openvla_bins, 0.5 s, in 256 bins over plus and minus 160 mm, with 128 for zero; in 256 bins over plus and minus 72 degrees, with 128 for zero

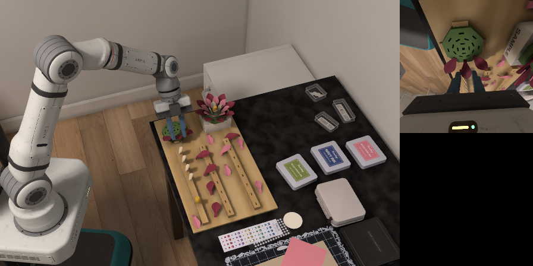R -69 4 1569, 17 92 36, 95 -25 19, 26. Base. Camera 1258, -2 -65 -76

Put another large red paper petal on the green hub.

128 132 134 127 128 127 53 128 128 128
